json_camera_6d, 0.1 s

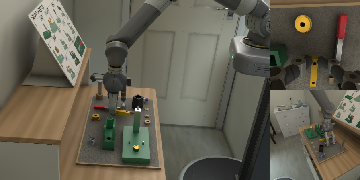R -90 78 1425, -7 87 48, 9 -47 88, 8, tips 0 -17 175, 30 102 173, 0 14 178, -30 98 176. Camera 1546, 7 -88 -46
{"arm": {"position": [-0.090, 0.078, 1.425], "rotation": [-0.993, -0.105, 0.045, 0.090, -0.474, 0.876], "gripper": 0.008, "thumb": [0.000, -0.017, 0.175], "index": [0.030, 0.102, 0.173], "middle": [0.000, 0.014, 0.178], "ring": [-0.030, 0.098, 0.176]}}

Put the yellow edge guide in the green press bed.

{"arm": {"position": [-0.082, 0.066, 1.406], "rotation": [-0.995, -0.033, -0.094, -0.066, -0.485, 0.872], "gripper": 0.000, "thumb": [0.000, -0.007, 0.171], "index": [0.030, 0.101, 0.174], "middle": [0.000, -0.003, 0.171], "ring": [-0.030, 0.097, 0.176]}}
